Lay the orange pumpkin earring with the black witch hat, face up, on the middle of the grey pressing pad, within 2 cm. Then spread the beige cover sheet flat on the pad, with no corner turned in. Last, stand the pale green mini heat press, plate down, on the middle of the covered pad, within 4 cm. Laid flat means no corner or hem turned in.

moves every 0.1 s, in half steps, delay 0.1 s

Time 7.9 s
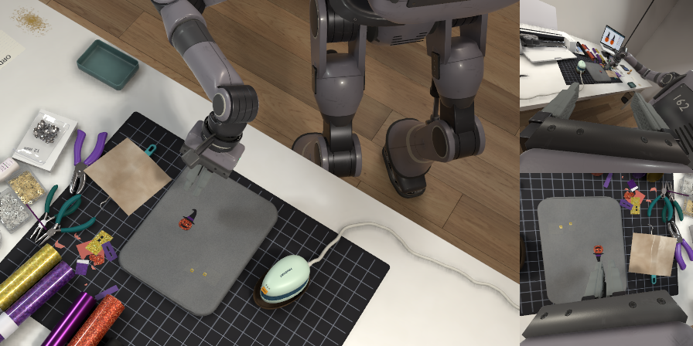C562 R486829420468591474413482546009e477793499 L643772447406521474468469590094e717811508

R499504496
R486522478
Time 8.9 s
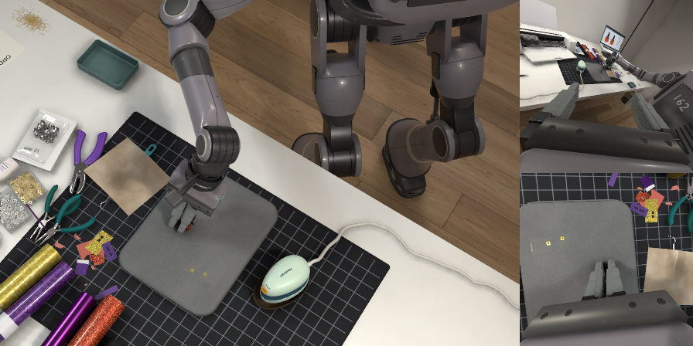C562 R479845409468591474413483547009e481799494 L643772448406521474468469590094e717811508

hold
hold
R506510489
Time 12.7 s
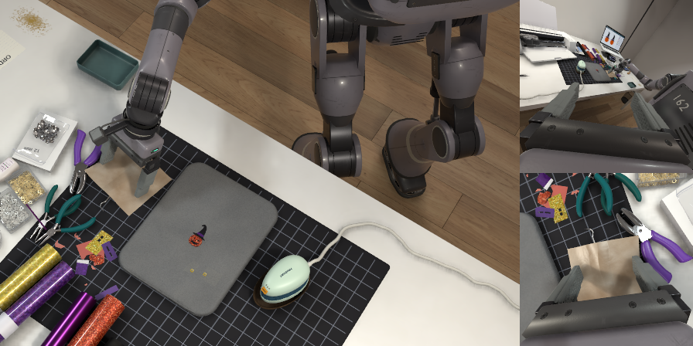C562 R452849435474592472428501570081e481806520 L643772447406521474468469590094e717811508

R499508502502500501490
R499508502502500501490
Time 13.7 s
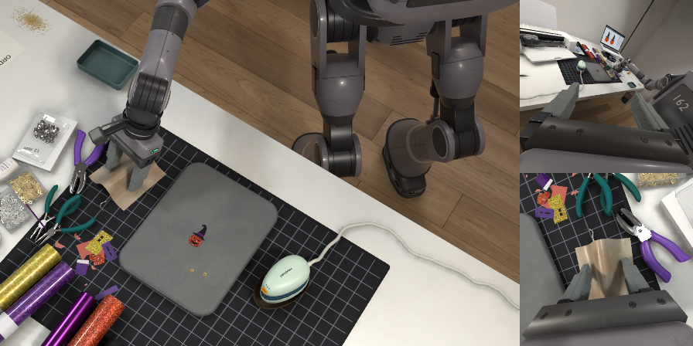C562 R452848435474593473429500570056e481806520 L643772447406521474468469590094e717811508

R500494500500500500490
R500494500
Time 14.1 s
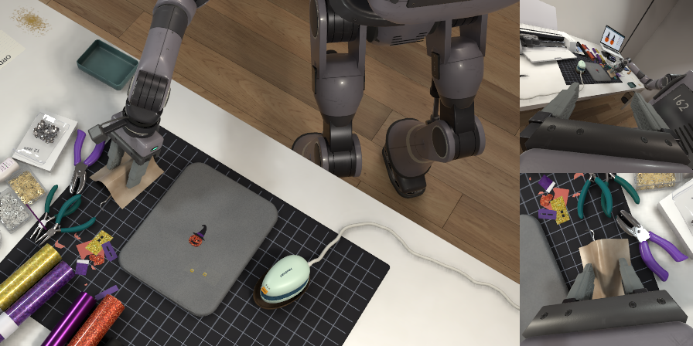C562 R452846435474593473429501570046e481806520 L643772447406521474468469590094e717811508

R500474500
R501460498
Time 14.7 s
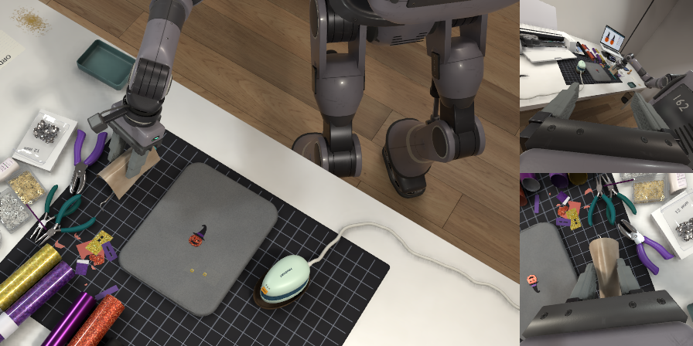C562 R454834433474593473429501570039e479802518 L643772447406521474468469590094e717811508

R513490487
R506498496
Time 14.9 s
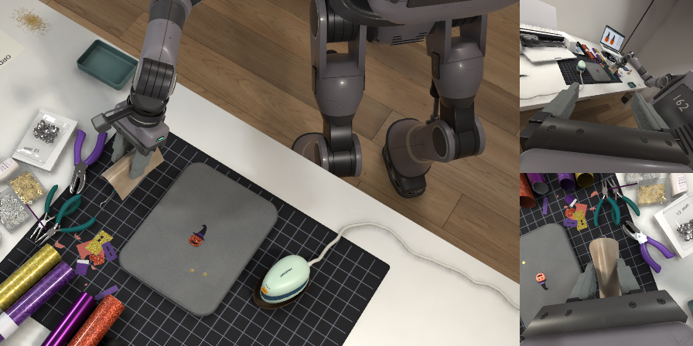C562 R456832431474593473429500570039e478801516 L643772447406521474468469590094e717811508

hold
R500500500500500500497
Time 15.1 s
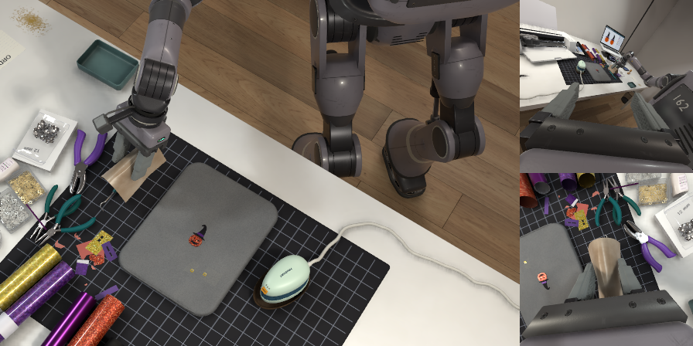C562 R456832431474593473429500570042e478801516 L643772447406521474468469590094e717811508

hold
hold
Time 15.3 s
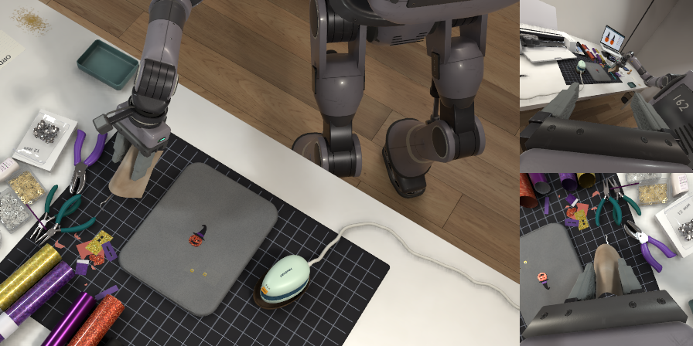C562 R456832431474593473429500570042e478801516 L643772447406521474468469590094e717811508

R500500500500500500508
hold
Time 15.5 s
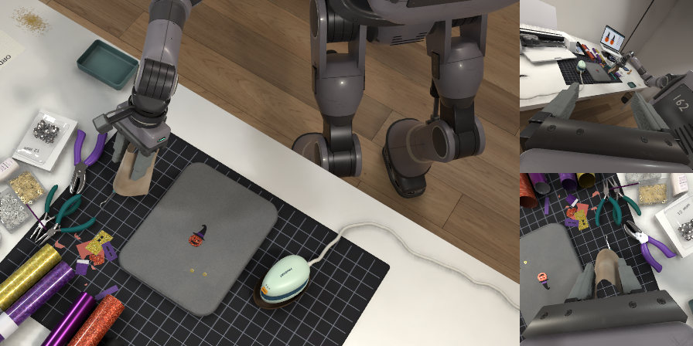C562 R456832431474593473429500570040e478801516 L643772447406521474468469590094e717811508

hold
R515500488500496500500
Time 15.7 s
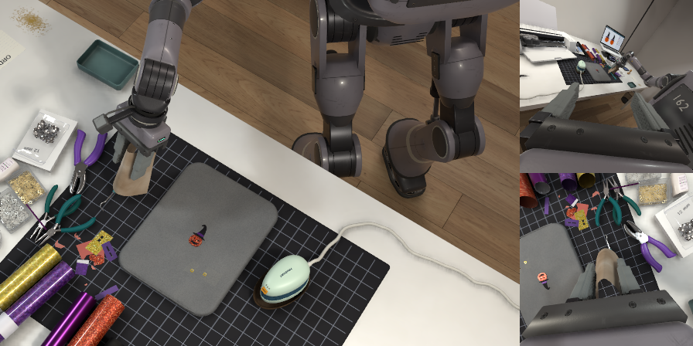C562 R456832431474593473429500570039e478801516 L643772447406521474468469590094e717811508

R535500472500492500500
R555500455500490500500
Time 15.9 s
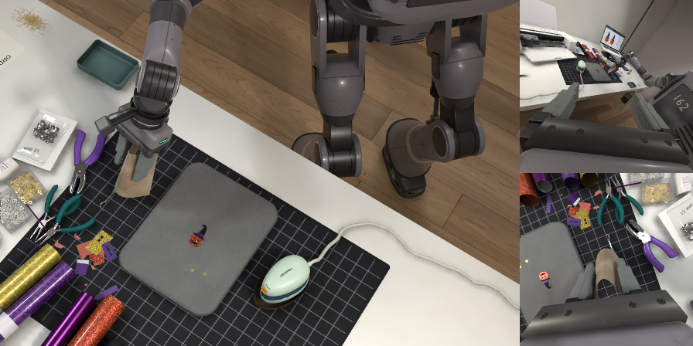C562 R458832430474593473428500569040e478800515 L643772447406521474468469590094e717811508

R568500447498488499500
R575500441498486499500
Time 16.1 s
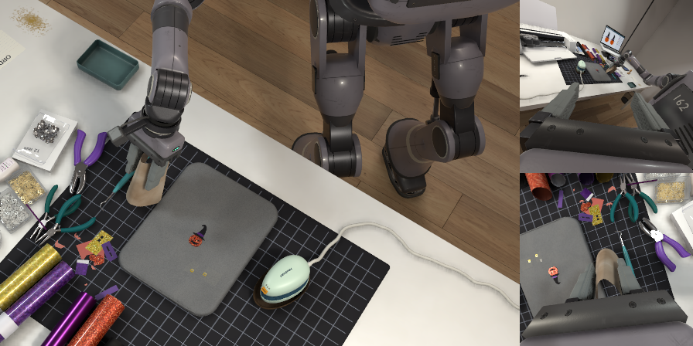C562 R464832425475593472425500566040e477799512 L643772447406521474468469590094e717811508

R577500440498484499500
R577500440500484500500
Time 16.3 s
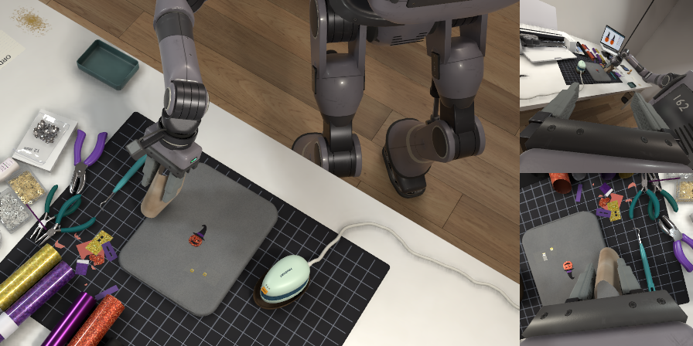C562 R472832419477593470422500562040e476796507 L643772447406521474468469590094e717811508

R577500441498486499500e508484439
R566512448498490499500
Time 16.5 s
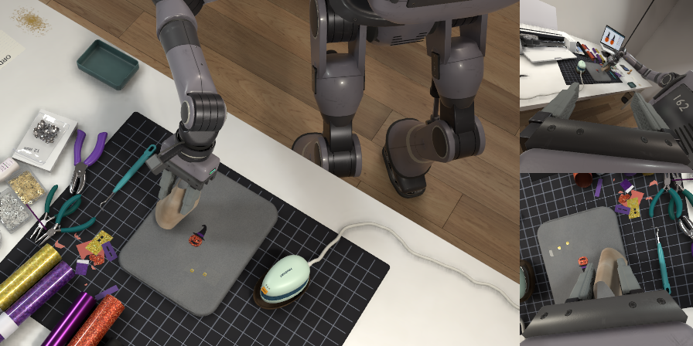C562 R480832413478592469418500558040e476792501 L643772447406521474468469590094e717811508

R554532459
R532540473
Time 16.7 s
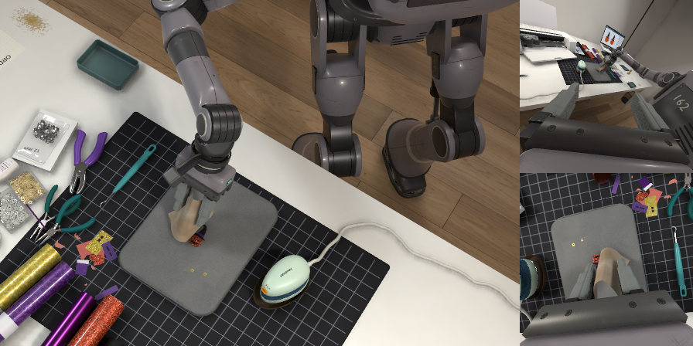C562 R487834408479592468417500555040e478793495 L643772447406521474468469590094e717811508

R515540488
R503526497
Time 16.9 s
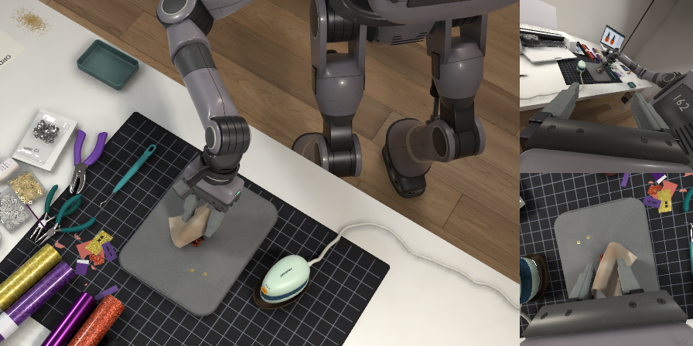C562 R490838405479592468417500555040e480796492 L643772447406521474468469590094e717811508

hold
hold
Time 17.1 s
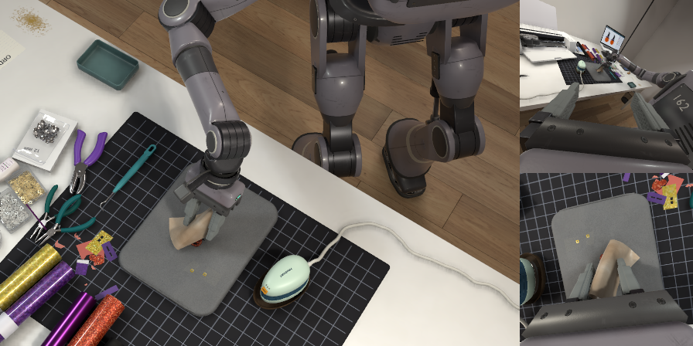C562 R490841405479592468417500555040e481798492 L643772447406521474468469590094e717811508

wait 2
R500500500500500500490
R500500500500500500490
R500500500500500500490
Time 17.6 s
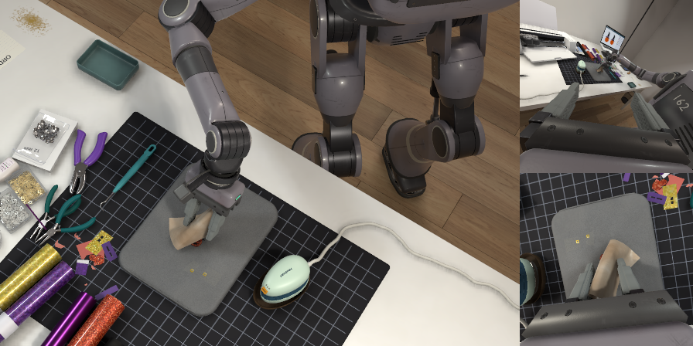C562 R490841405479592468417501555040e481798492 L643772447406521474468469590094e717811508

hold
R500500500500500500503
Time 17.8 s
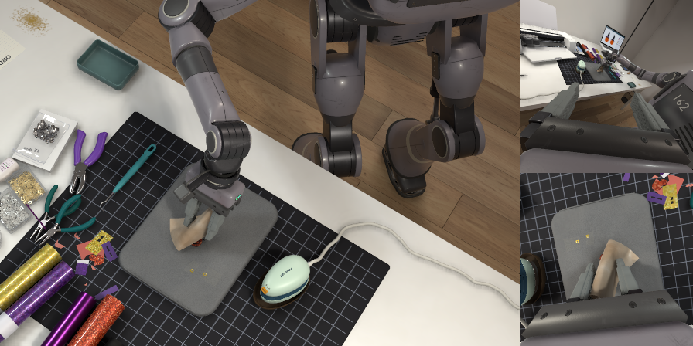C562 R490841405479592468417501555030e481798492 L643772447406521474468469590094e717811508

hold
hold
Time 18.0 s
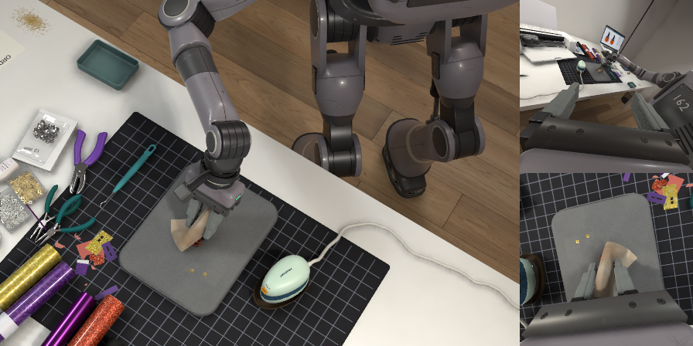C562 R490841405479592468417501555030e481798492 L643772447406521474468469590094e717811508

R496490507
R487474515
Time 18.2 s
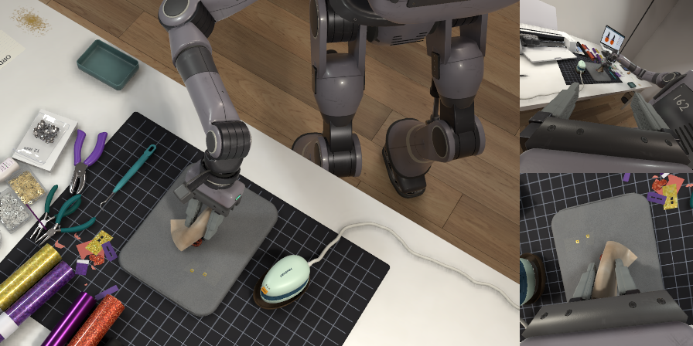C562 R490841405479592468417501555033e481798492 L643772447406521474468469590094e717811508

R478460522
R473454525
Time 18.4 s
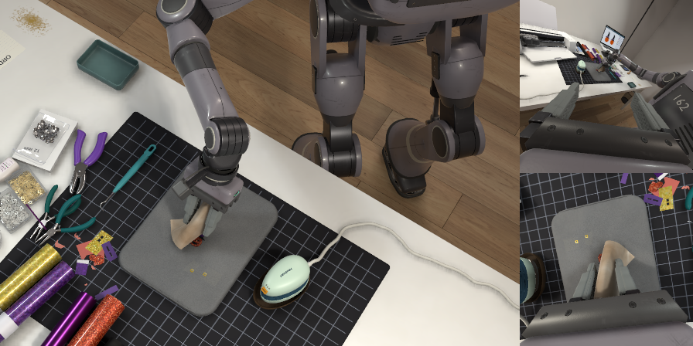C562 R488838407479592468417501555033e480796493 L643772447406521474468469590094e717811508

R473448525
R475444519
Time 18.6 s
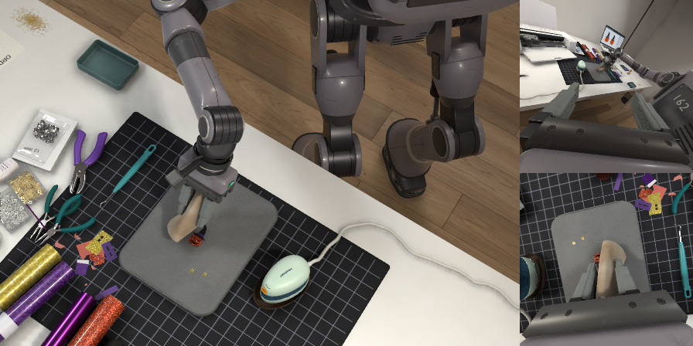C562 R486833409479592467417501555033e477791496 L643772447406521474468469590094e717811508

R481450513
R489460507
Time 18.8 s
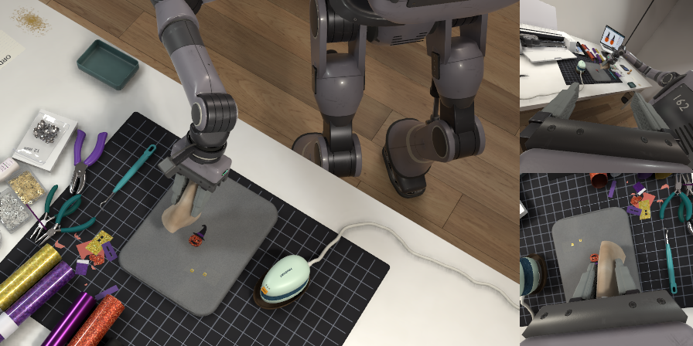C562 R483827411479592467417501555033e475788498 L643772447406521474468469590094e717811508

R497474503
R499486502
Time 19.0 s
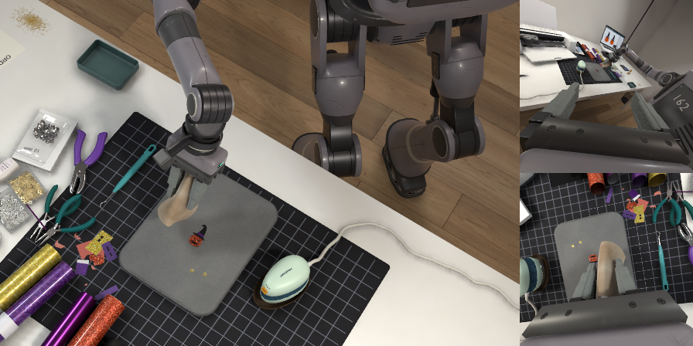C562 R482823412479592467416501555033e475786499 L643772447406521474468469590094e717811508

hold
hold
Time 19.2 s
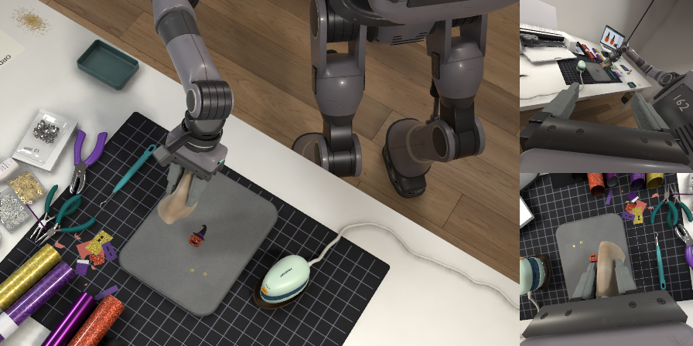C562 R482821412479592467416501555033e474785498 L643772447406521474468469590094e717811508

R506502483e501488484
R510502465e505486466
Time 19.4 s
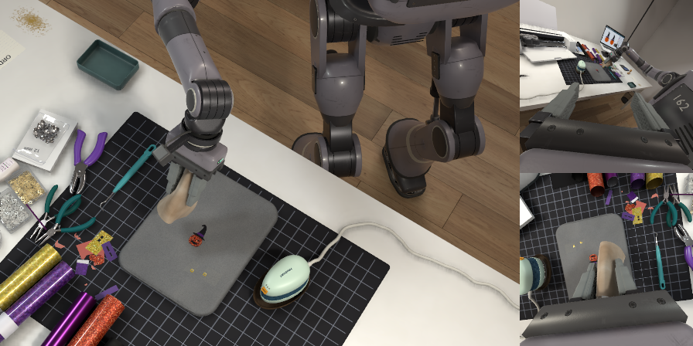C562 R482821412479592468416501555033e474785498 L643772447406521474468469590094e717811508

R514504452e517508451
R518510447e531540445
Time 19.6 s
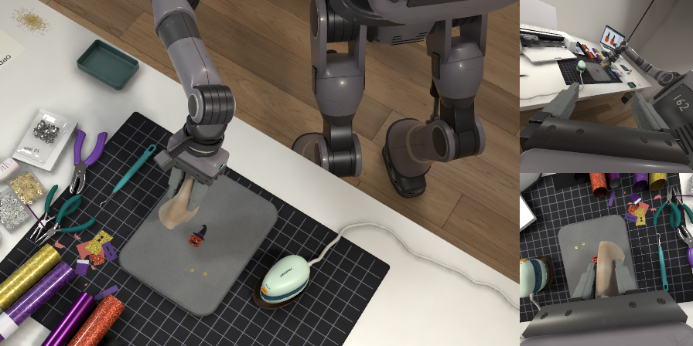C562 R483821409479592468417500555033e475784495 L643772447406521474468469590094e717811508

R522516442e539546441
R521528444
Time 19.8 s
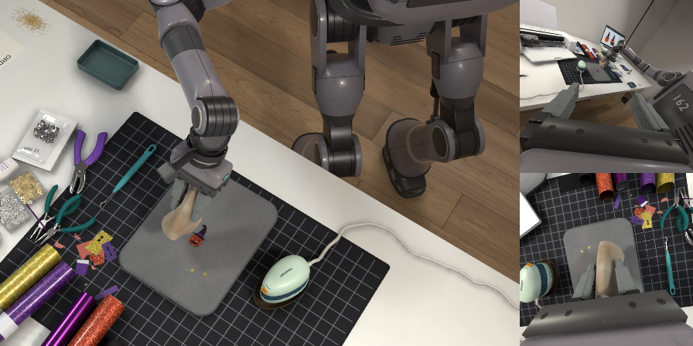C562 R484822404479592468417500555033e478787490 L643772447406521474468469590094e717811508

R516538459
R507544479
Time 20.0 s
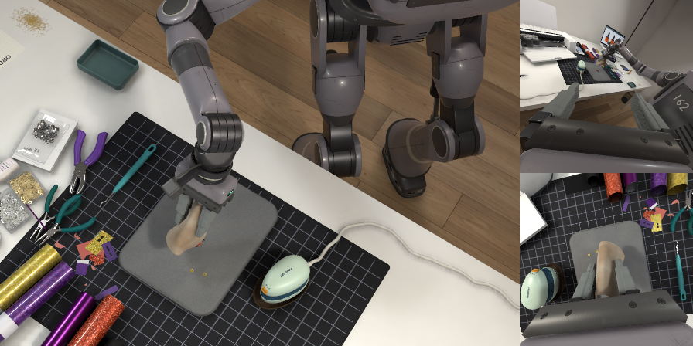C562 R487825398480593468417501555033e482792484 L643772447406521474468469590094e717811508

R500542500
R500536519
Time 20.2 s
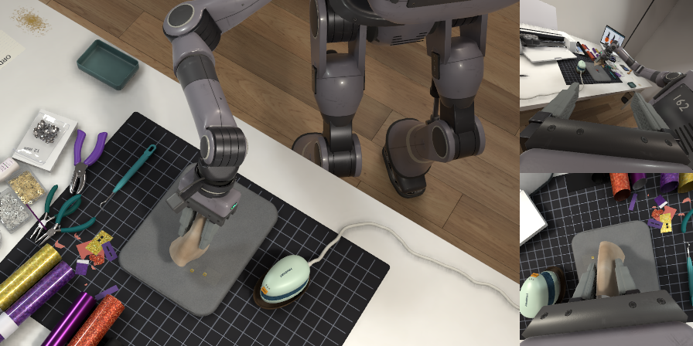C562 R488830395479593468417501555033e484794482 L643772447406521474468469590094e717811508

R504528533
R506526538
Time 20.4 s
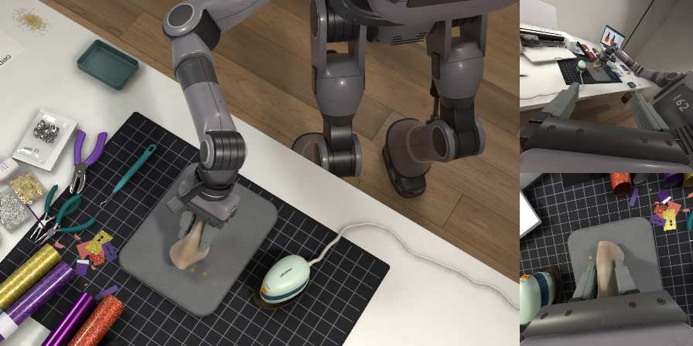C562 R488834397479592468417501555033e483795484 L643772447406521474468469590094e717811508

R509526537
R509524530
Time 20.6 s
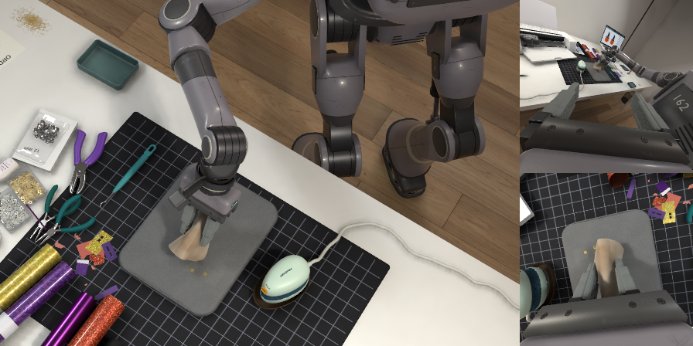C562 R488836401479592468417501555033e481794488 L643772447406521474468469590094e717811508

R509518522
R506510513
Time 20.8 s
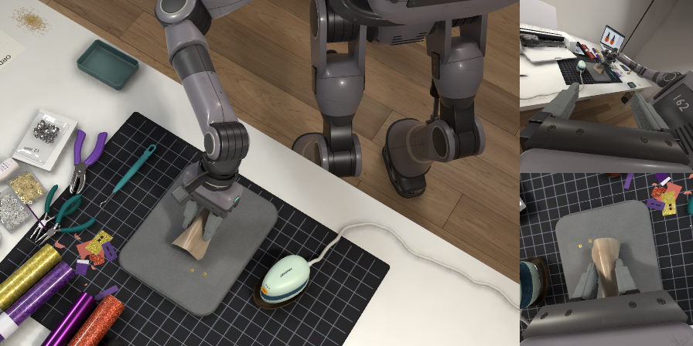C562 R489839404479592468417501555033e480793491 L643772447406521474468469590094e717811508

R504506506
hold
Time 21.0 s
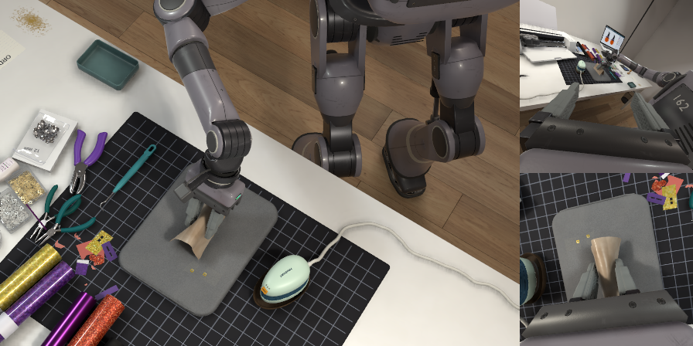C562 R490840405479592468417501555033e479793492 L643772447406521474468469590094e717811508

hold
hold
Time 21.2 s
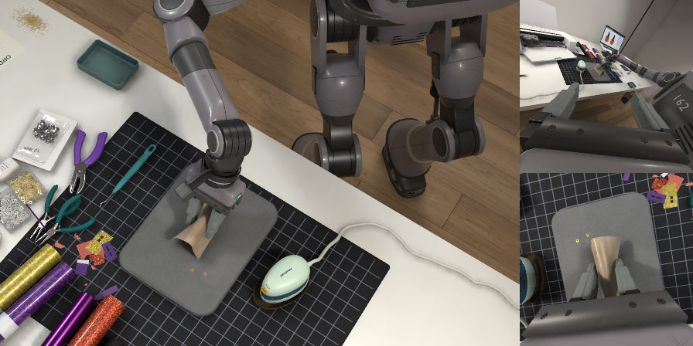C562 R490841406479592468417501555033e479793492 L643772447406521474468469590094e717811508

R500500500500500500540
R500500500500500500540
R500500500500500500540
R500500500500500500540
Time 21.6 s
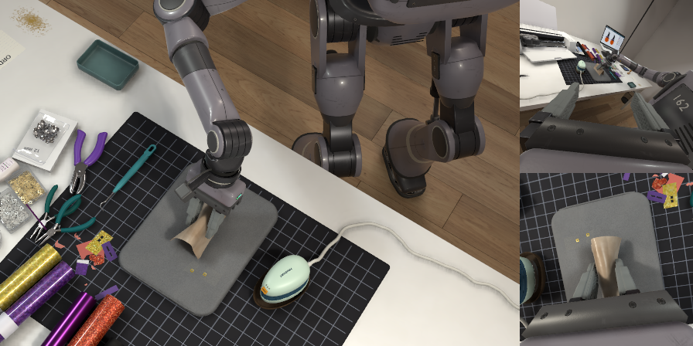C562 R490841406479592468417501555033e479793492 L643772447406521474468469590094e717811508

R500500500500500500540
R500500500500500500521
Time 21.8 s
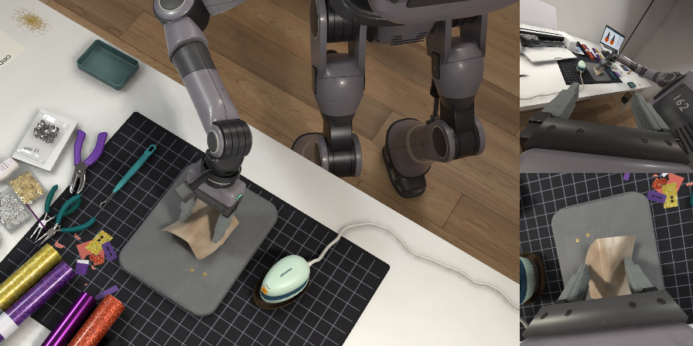C562 R490841406479592468417501555073e479793492 L643772447406521474468469590094e717811508

hold
hold
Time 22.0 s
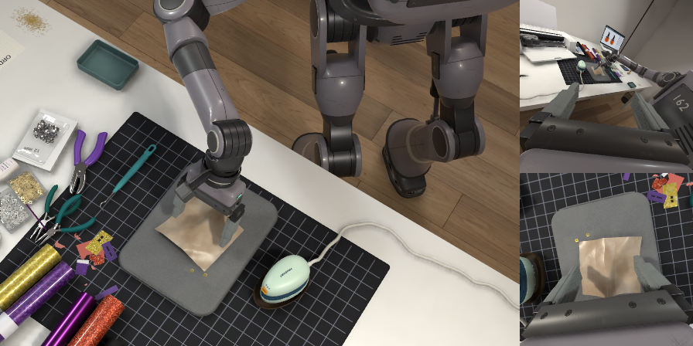C562 R490841406479592468417501555094e479793492 L643772447406521474468469590094e717811508

R500498500
R500478500
R501450498
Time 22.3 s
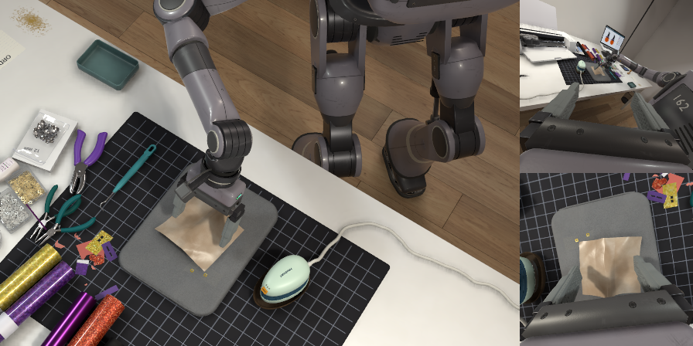C562 R490841406479592468417501555094e479793492 L643772447406521474468469590094e717811508

R511428491500506500500
R527422482500512500500
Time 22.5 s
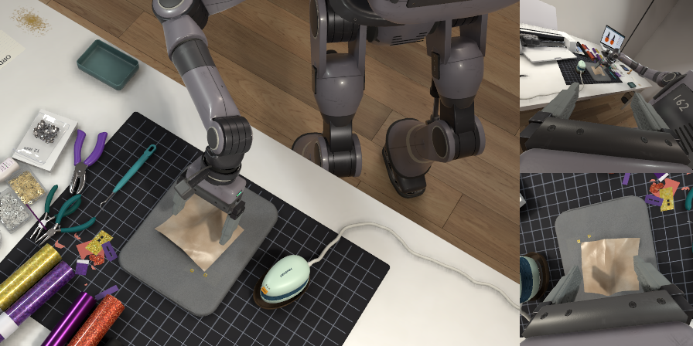C562 R490836406479592468417501555094e478791491 L643772447406521474468469590094e717811508

R553444469500518500500
R573468457500522500500
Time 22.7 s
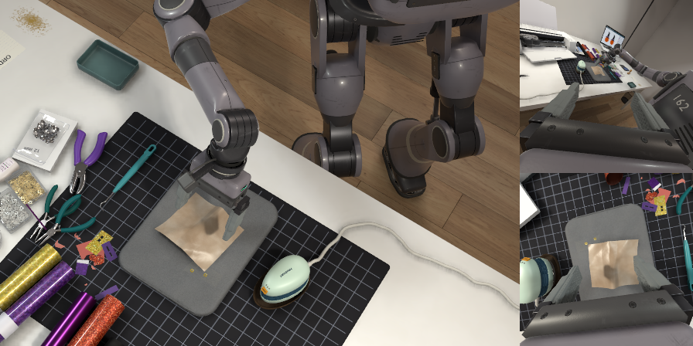C562 R493828404478592469419501559094e480791488 L643772447406521474468469590094e717811508

R586490451499522502500e567526415
R589498450497522501500e560502421
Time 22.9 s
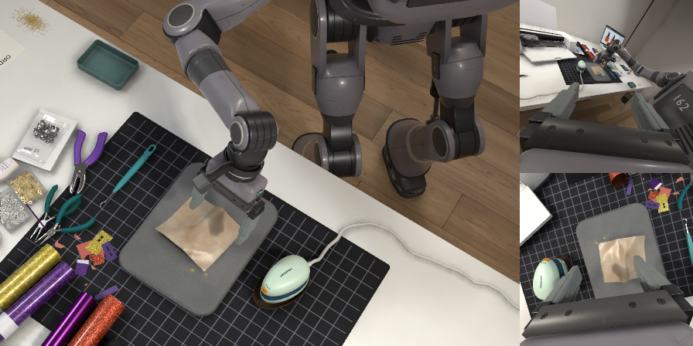C562 R500824400476592471424501565094e486795479 L643772447406521474468469590094e717811508

R586500451497522501500e554484427
R584500450497520501500e557478431
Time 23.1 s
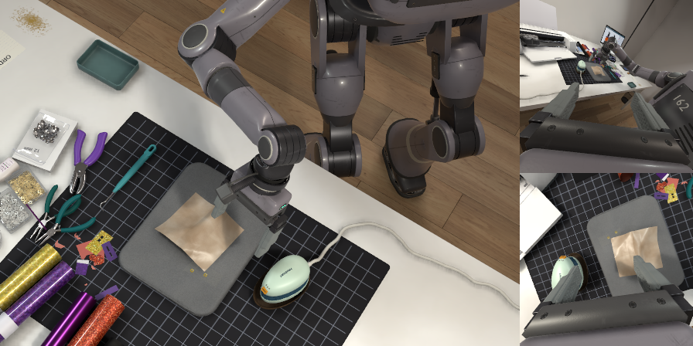C562 R509824395473592472429500571094e493796471 L643772447406521474468469590094e717811508

R576502456497518501500e555474438
R568502462498514499500e551474448
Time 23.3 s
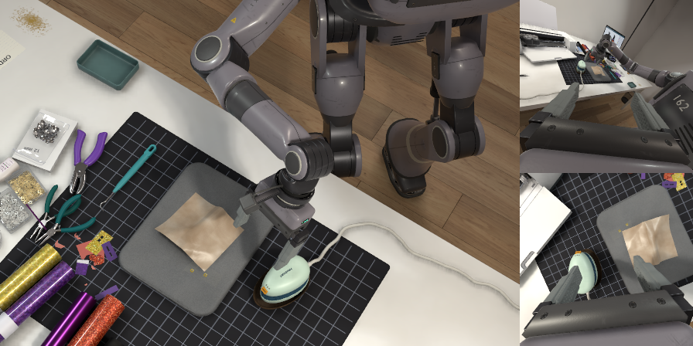C562 R518824390470592474435500576094e499793464 L643772447406521474468469590094e717811508

R552500471e537476464
R539500479e530486474
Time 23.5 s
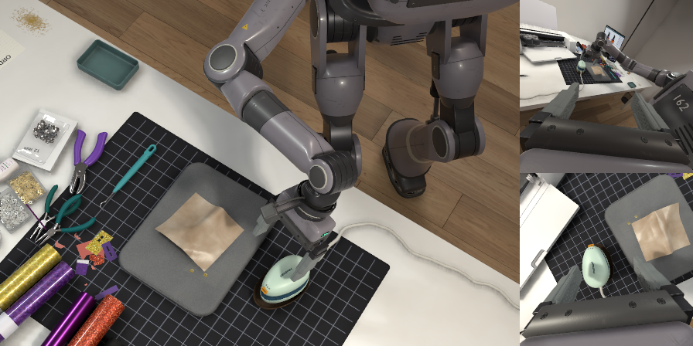C562 R525824386469592476440501580094e504791458 L643772447406521474468469590094e717811508

R521502488500500500500e517494487
R511502493
